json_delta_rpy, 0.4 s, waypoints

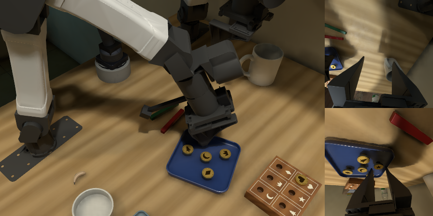R 352 -62 32, 35 28 -89, -63 77 -1, 33. L 254 154 154, -2 4 -100, 1 100 4, 75. Camera 555 -460 582, -43 54 -72, 78 63 0

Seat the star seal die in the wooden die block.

{"right": {"position": {"x": 0.4, "y": 0.4, "z": -7.0}, "rotation": {"roll": -0.1, "pitch": 0.0, "yaw": 0.0}}, "left": {"position": {"x": 0.2, "y": -0.3, "z": 0.0}}}
